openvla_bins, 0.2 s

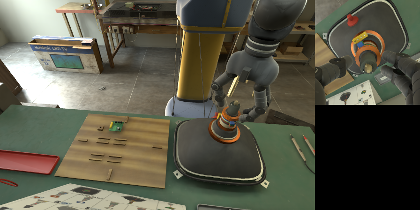R 227 7 485, 2 71 70, 75 46 -48, 52, tips 0 -39 177, 15 36 178, -15 37 178. Base. Camera 625, -1 -71 -70

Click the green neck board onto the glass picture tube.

116 130 112 128 128 127 91 128 126 128 128 130 128 128 130 128 128 128 128
